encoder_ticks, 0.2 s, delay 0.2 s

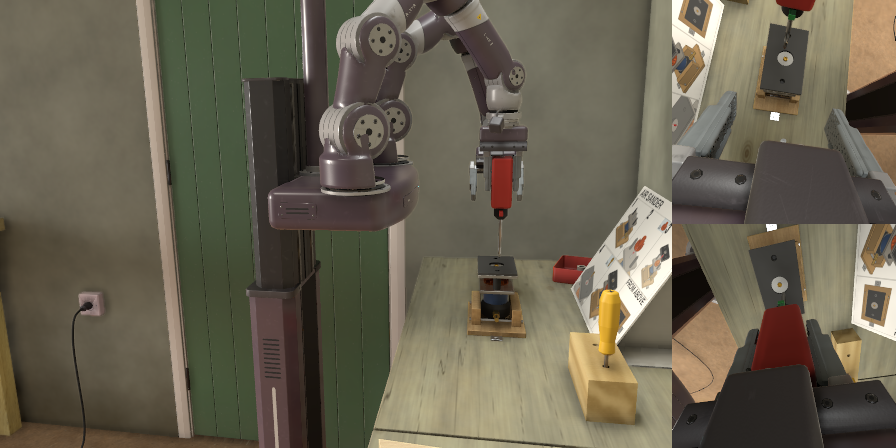R joints -40 12 20 106 0 41 -50, 330 38 310, 0 -1 -100, 100 0 0, 46. L joints 28 8 43 108 47 54 -157, 323 178 267, 1 -67 -75, -100 0 0, 94. Torso joints 822. Base. Camera 289 -1278 518, -23 95 -22, 97 23 -3
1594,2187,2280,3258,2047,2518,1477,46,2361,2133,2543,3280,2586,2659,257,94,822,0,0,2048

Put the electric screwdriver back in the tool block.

1708,2177,2282,3267,2039,2517,1540,36,2370,2136,2540,3277,2576,2664,260,94,822,0,0,2048
